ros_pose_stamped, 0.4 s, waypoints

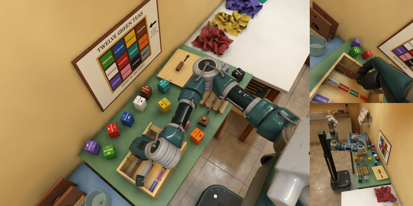R 459 52 104, 2 -2 -100, 100 -2 2, 0, tips 15 39 125, 24 54 126, 7 55 125, -10 41 61, -21 40 55. Base. Camera 220 189 887, 36 -39 -85, -82 -57 -9
pose: {position: {x: 0.4590, y: 0.0517, z: 0.1043}, orientation: {x: 0.713, y: 0.701, z: -0.002, w: 0.014}}
gripper: {position: 0.0004}
thumb: {thumb_x: 0.0148, thumb_y: 0.0389, thumb_z: 0.1247}
index: {index_x: 0.0239, index_y: 0.0540, index_z: 0.1256}
middle: {middle_x: 0.0066, middle_y: 0.0547, middle_z: 0.1255}
ring: {ring_x: -0.0098, ring_y: 0.0408, ring_z: 0.0609}
little: {little_x: -0.0213, little_y: 0.0402, little_z: 0.0554}
base: {forward: 0.0000, left: 0.0000, turn_left: 0.000}

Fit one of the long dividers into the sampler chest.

pose: {position: {x: 0.4591, y: 0.0520, z: 0.0956}, orientation: {x: 0.713, y: 0.701, z: 0.001, w: 0.011}}
gripper: {position: 0.0000}
thumb: {thumb_x: 0.0157, thumb_y: 0.0454, thumb_z: 0.1226}
index: {index_x: 0.0232, index_y: 0.0510, index_z: 0.1245}
middle: {middle_x: 0.0062, middle_y: 0.0521, middle_z: 0.1242}
ring: {ring_x: -0.0099, ring_y: 0.0400, ring_z: 0.0613}
little: {little_x: -0.0210, little_y: 0.0402, little_z: 0.0555}
base: {forward: -0.0005, left: -0.0006, turn_left: 0.000}
